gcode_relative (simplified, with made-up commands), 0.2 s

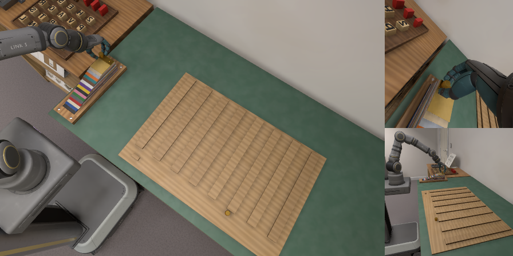R 525 77 944, -2 0 -100, 99 -12 -2, 22, tips 13 22 105, 18 56 105, 4 57 106. Base. Camera 246 -505 1702, 30 17 -94, 58 -81 4

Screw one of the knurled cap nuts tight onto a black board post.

G91 G1 X-0.5 Y-0.4 Z0.0 A-0.1 B-0.1 C15.9 S21.8
